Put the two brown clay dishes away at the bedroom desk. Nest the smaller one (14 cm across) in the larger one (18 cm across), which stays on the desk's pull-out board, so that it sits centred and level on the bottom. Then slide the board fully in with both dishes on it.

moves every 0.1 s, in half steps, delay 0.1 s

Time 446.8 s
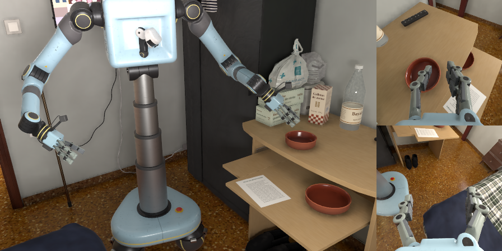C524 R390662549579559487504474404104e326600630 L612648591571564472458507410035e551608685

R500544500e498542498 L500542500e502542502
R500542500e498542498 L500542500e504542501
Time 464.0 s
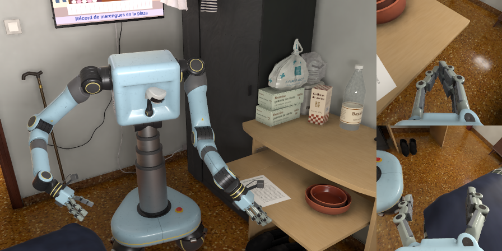C524 R390727549579559487504474404104e321659626 L570718515568569476467499406000e512671606

L501522502
hold
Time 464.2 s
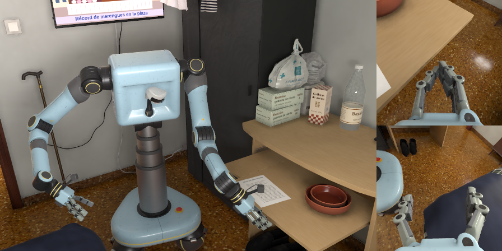C524 R390727549579559487504474404104e321659626 L571722515568569476467499406000e513671606

hold
hold
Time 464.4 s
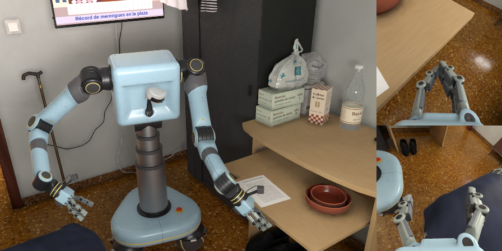C524 R390727549579559487504474404104e321659626 L571722515568569476467499406000e513671606

L506500503
L513500507
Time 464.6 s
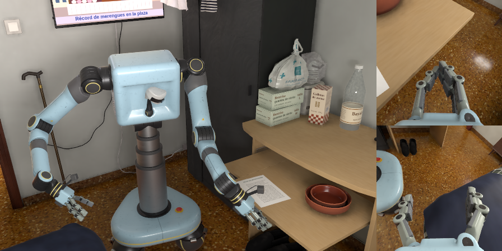C524 R390727549579559487504474404104e321659626 L571722515568569475467499406000e513671606

L516498510
L514498511
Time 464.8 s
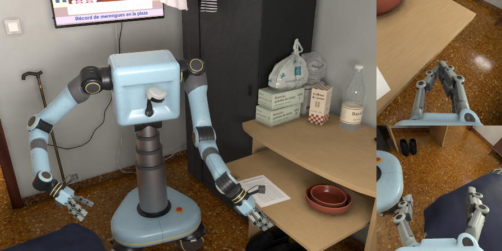C524 R390727549579559487504474404104e321659626 L572723516568569476467499406000e514671606

L514498509
L516500510
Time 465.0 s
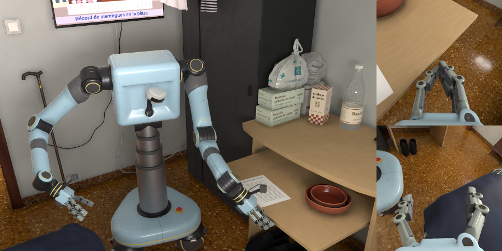C524 R390727549580559487504474404104e321659626 L574722517568569475467499406000e515672607

L519500510499500498500
L521500514
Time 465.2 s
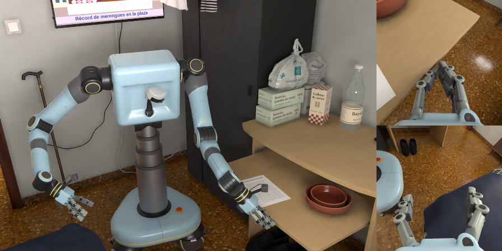C524 R390727549580559487504474404104e321659626 L575722518568569475467499406000e515672608

L532500519500498496500
L542500525499496494500
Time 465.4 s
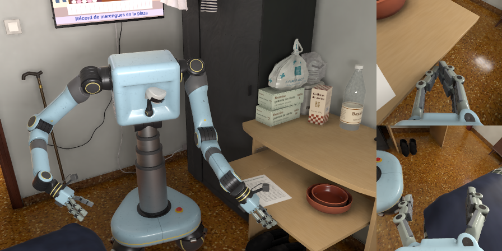C524 R389727549580559487504474404104e321659626 L577722519568569475466499406000e516673609

L558500533498496492500
L568502539498496492500
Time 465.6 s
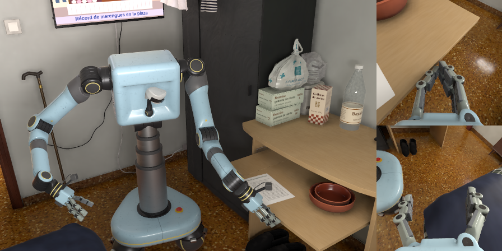C524 R390727549580559487504474404104e321659626 L581723521570567476468499405000e518674611

L578502545497496490500
L578502547497494490500
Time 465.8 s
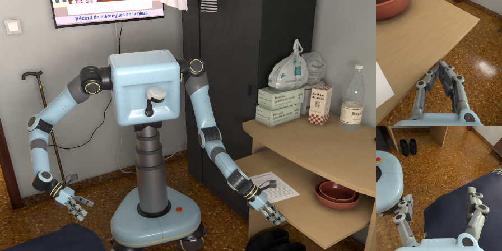C524 R390727549580559487504474404104e321659626 L588723525572565476469500405000e521675614

L581502548497494490500
L581502548497494490500
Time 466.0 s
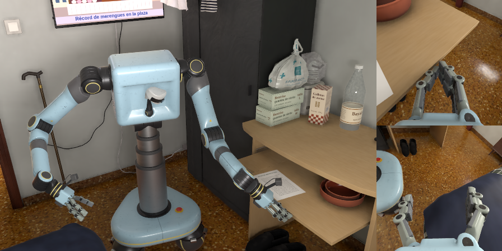C524 R390727549580559487504474404104e321659626 L595723529575562476470499405000e524677617

L581502548497496490500
L578502547497496490500
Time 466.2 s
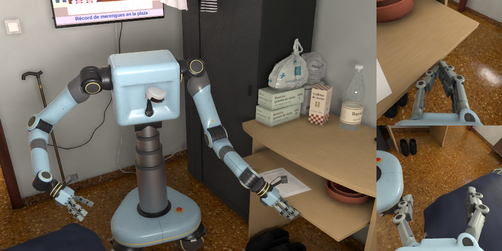C524 R390727549580559487504474404104e321659626 L603723534577559477472499404000e528677620

L572502544498496492500
L563502539498496492500
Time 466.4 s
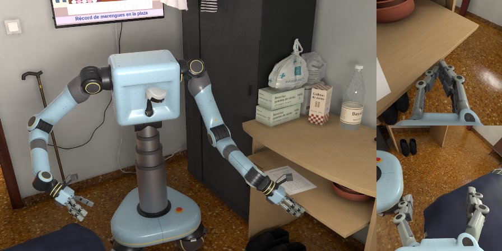C524 R390727549580559487504474404104e321659626 L611723538579557477473499404000e532678623

L551502532499496494500
L541502526499496494500
